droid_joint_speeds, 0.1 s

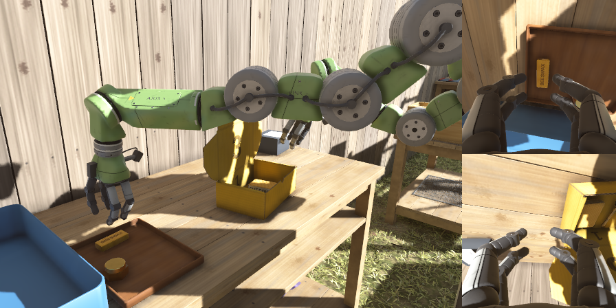R joints 0 -36 72 87 137 125 45, 480 -196 139, 37 1 -93, -2 100 0, 36, tips 18 -26 146, 18 26 146, -18 26 146, -18 -26 146. L joints 21 46 34 10 32 -99 3, 669 419 90, 12 2 -99, -99 11 -12, 41, tips 18 29 147, 18 -28 147, -18 -29 147, -18 29 147. Torso joints 705. Base. Camera 30 887 480, 51 -80 -32, -84 -54 0

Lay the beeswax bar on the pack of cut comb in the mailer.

[0.00, 0.00, -0.02, 0.01, 0.02, -0.03, 0.01, 0.71, 0.000, 0.000, 0.000, 0.000, 0.000, 0.000, 0.000, 0.000, 0.000, 0.000, 0.000, 0.000, 0.01, 0.09, -0.45, 0.06, -0.13, 0.41, -0.15, 0.67, 0.000, 0.000, 0.000, 0.000, 0.000, 0.000, 0.000, 0.000, 0.000, 0.000, 0.000, 0.000, 0.008, 0.000, 0.000, 0.00]
